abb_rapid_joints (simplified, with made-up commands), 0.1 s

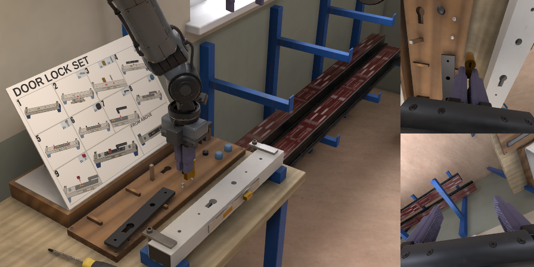R joints 30 -11 -23 78 6 -110 19, 546 -24 1225, 0 0 -100, 0 100 0, 94. L joints 50 69 -112 107 -33 -28 -134, 233 377 1007, 0 0 -100, -94 -35 0, 9. Torso joints 771. Base. Camera -653 919 1719, 71 -47 -52, -55 -83 0
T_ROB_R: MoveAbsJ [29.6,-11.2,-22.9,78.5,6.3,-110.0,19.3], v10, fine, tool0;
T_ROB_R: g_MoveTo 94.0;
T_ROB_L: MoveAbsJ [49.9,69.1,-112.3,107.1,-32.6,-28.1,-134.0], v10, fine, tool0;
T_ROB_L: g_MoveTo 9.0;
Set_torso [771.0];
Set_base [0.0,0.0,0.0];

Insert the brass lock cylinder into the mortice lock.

T_ROB_L: MoveAbsJ [46.5,74.2,-114.3,112.6,-26.8,-31.5,-137.8], v400, fine, tool0;
T_ROB_L: g_MoveTo 0.3;
Set_base [-0.1,0.2,0.0];
